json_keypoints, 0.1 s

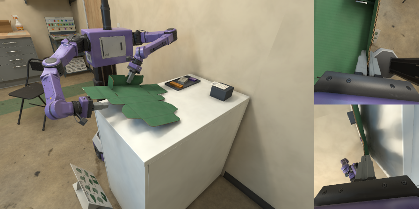R 602 -288 996, -2 97 -24, -10 -24 -97, 0. L 386 -33 993, 0 -55 -84, -100 -1 0, 7. Base. Camera 1309 -523 1442, -66 54 -52, 61 79 4
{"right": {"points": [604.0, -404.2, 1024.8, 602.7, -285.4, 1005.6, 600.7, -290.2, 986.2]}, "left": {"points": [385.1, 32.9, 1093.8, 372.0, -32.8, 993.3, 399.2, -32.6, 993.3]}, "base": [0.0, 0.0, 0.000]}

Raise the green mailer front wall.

{"right": {"points": [605.4, -365.0, 1018.0, 605.9, -241.3, 1018.7, 601.0, -255.5, 960.6]}, "left": {"points": [385.1, 33.4, 1093.6, 375.4, -32.8, 993.4, 395.6, -32.7, 993.4]}}
